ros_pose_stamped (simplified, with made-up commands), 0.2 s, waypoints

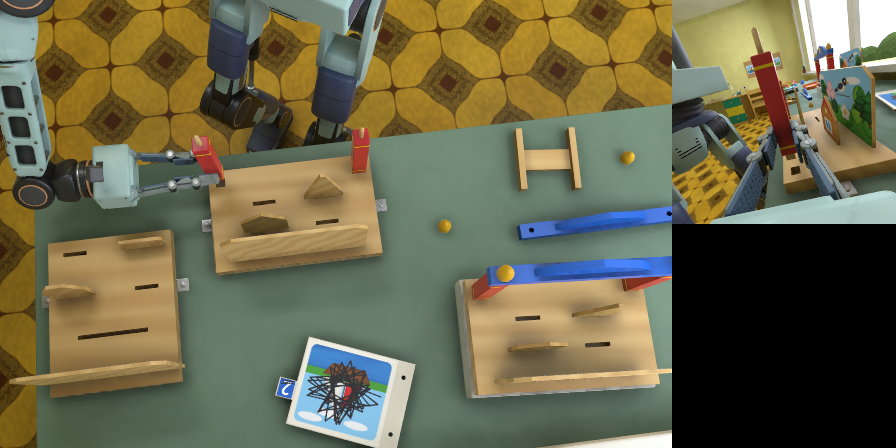R 383 32 107, -52 85 -7, 85 53 0, 25. Camera 634 395 1194, -23 -10 -97, -42 91 0
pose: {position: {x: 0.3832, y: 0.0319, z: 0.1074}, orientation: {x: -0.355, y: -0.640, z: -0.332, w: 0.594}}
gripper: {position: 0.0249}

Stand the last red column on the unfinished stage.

pose: {position: {x: 0.3832, y: 0.0320, z: 0.1065}, orientation: {x: -0.356, y: -0.640, z: -0.332, w: 0.594}}
gripper: {position: 0.0000}
